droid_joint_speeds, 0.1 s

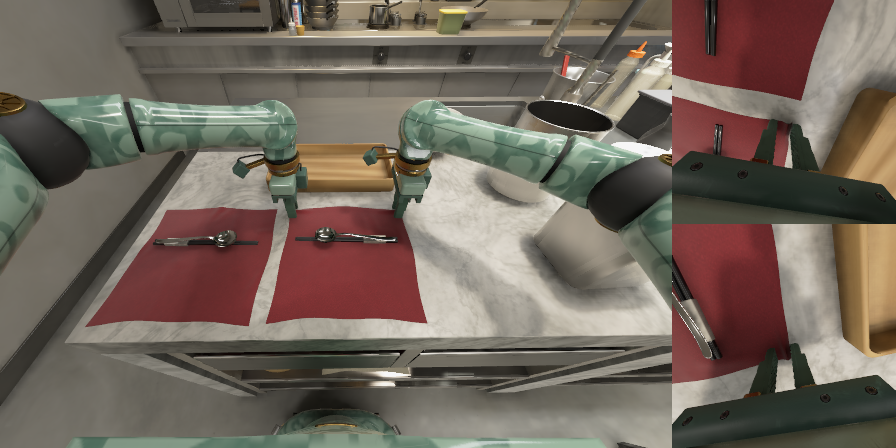R joints 92 28 -88 81 119 -106 -2, 555 -152 13, 0 1 -100, 100 -2 0, 20. L joints 105 20 -109 78 126 -89 -7, 554 107 13, 0 -1 -100, 100 1 0, 20. Torso joints 313. Base. Head 0 49. Camera 153 0 416, 66 0 -75, 0 -100 0

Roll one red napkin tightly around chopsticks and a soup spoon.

[0.00, 0.02, -0.01, 0.05, 0.00, 0.00, 0.03, 0.86, 0.00, 0.01, 0.00, 0.04, -0.01, 0.01, 0.03, 0.86, 0.000, 0.000, 0.000, 0.00, 0.00, 0.00]
